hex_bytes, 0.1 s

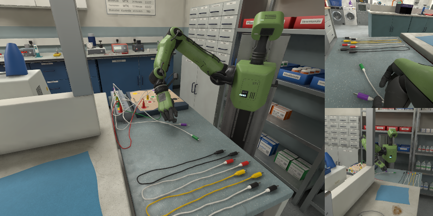R 65 380 641, 46 89 -4, -15 4 -99, 12, tips 18 28 106, 18 66 108, 7 44 74, -10 41 66. Base. Camera 411, 0 45 89, 100 -1 0

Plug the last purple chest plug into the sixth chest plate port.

800800800800800800E728008197FC8007EB801800800800800800800800800800
